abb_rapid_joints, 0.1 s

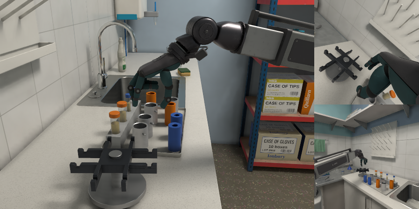R joints -11 102 85 1 -57 3, 726 148 208, 14 8 -99, 98 13 15, 60, tips 15 10 122, 23 85 123, 6 85 123, -9 31 78, -19 32 70. Torso joints 680. Base. Camera 691 819 465, 2 -93 -37, -100 -2 0
MoveAbsJ [-10.6,102.1,84.7,1.1,-56.6,3.5], vmax, fine, tool0;
g_MoveTo 60.1;
Set_thumb [15.5,9.9,122.0];
Set_index [23.3,85.3,123.2];
Set_middle [6.4,84.9,122.8];
Set_ring [-8.5,31.1,78.2];
Set_little [-18.6,32.0,70.5];
Set_torso [680.5];
Set_base [0.0,0.0,0.0];

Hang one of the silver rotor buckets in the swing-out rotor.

MoveAbsJ [-6.7,99.9,96.7,4.5,-56.6,-16.9], vmax, fine, tool0;
g_MoveTo 60.3;
Set_thumb [15.4,10.2,122.1];
Set_index [23.3,85.5,123.2];
Set_middle [6.4,84.8,122.9];
Set_ring [-9.1,31.1,78.0];
Set_little [-18.2,32.3,71.0];
Set_base [0.1,0.0,0.0];
